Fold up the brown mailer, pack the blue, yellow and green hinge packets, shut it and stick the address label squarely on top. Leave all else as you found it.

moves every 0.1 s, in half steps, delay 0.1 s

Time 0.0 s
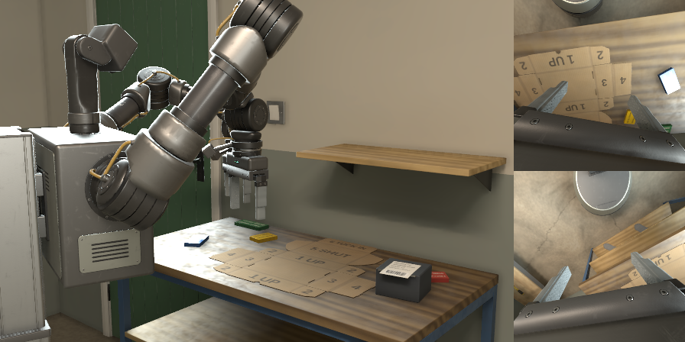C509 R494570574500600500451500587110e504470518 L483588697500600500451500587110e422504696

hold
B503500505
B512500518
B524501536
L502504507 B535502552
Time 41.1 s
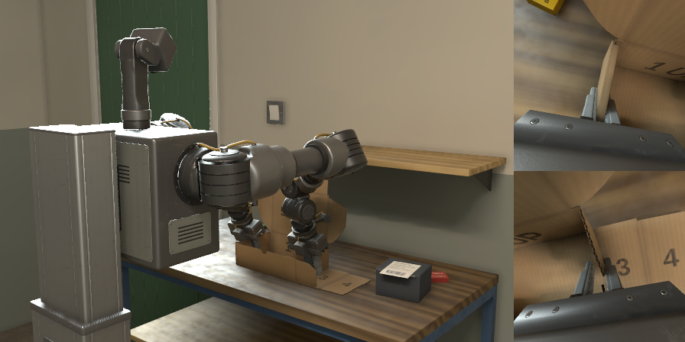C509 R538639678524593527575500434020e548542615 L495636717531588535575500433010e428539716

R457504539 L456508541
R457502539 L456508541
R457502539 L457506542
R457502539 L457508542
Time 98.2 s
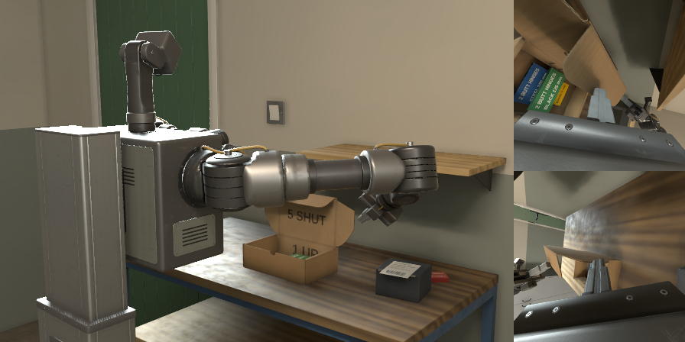C509 R573598671463557573572568484000e580543559 L522589697584555505554420472000e409544727

L431520520504510501500
L427516541508522500500e403512512
L431514564513532501500
L436512575516536498500
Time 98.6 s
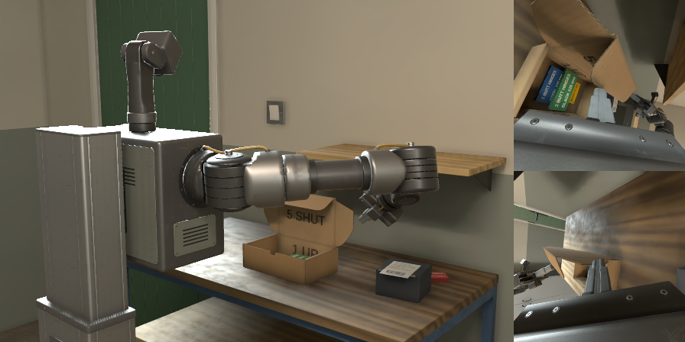C509 R573598671463557573572568484000e580543559 L509593703584555499550422463000e391546729

L441512576516538498500
L441512576517540500500
L444510576517540500500
L449510576516536498500
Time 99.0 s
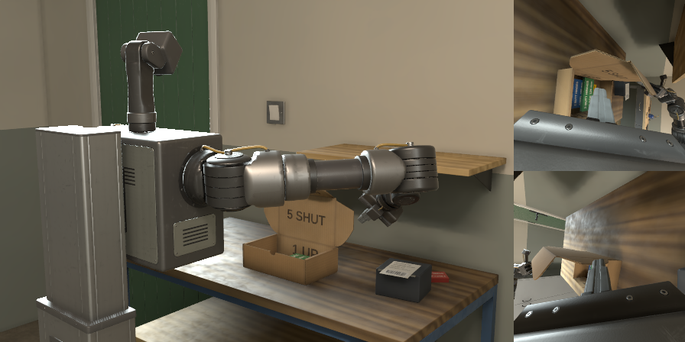C509 R573598671463557573572568484000e580543559 L495596721581556480534428439000e377547728

L479510568511528500500
L513508559508518500500e541484503
L541504547504510501500e561488509
L550502534e562500504
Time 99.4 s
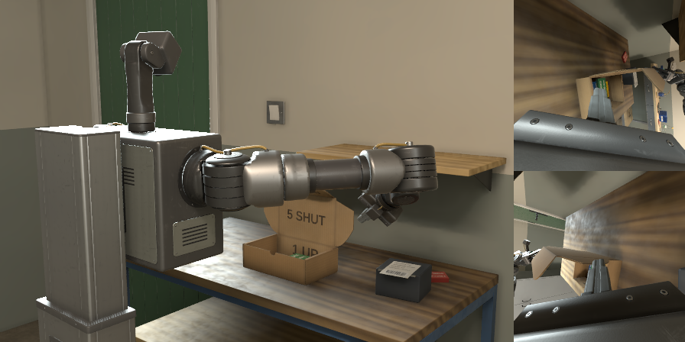C509 R572598672463557573572568484000e580543559 L494598733578556472524432431000e383545728

L533500518500500500500e538504501
L511500505e513498501
L499500501
hold
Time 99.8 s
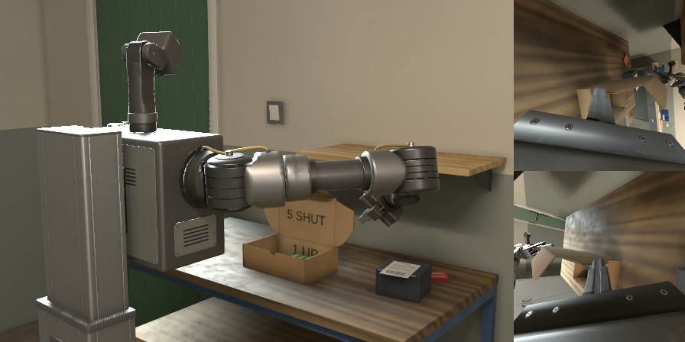C509 R573598671463557573572568484000e580543559 L500598736577557471524432430000e388545729

hold
hold
hold
R500500500 L499500501
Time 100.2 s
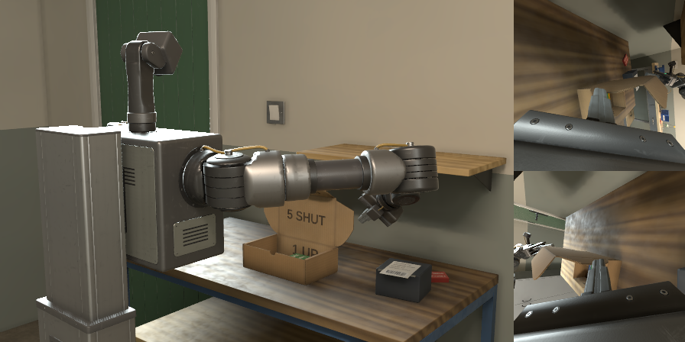C509 R573598671462557573572568484000e580543559 L500598736577557471524432430000e388545729

hold
hold
hold
R490500507 L508500491
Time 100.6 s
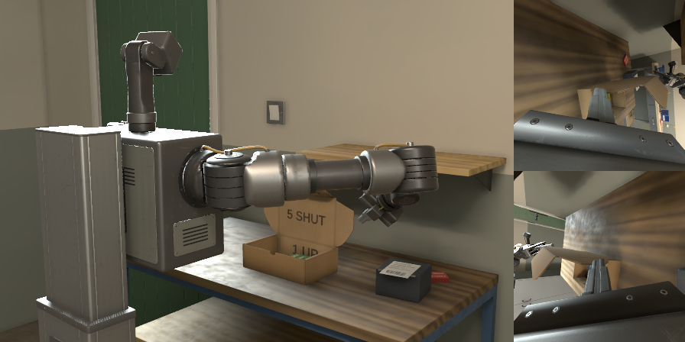C509 R573598672463557573572568484000e580543560 L500598737577557471524432430000e388545729

R480500515 L514500483
R478500512 L512500481
R482500505 L505498483
R484498496 L497498483
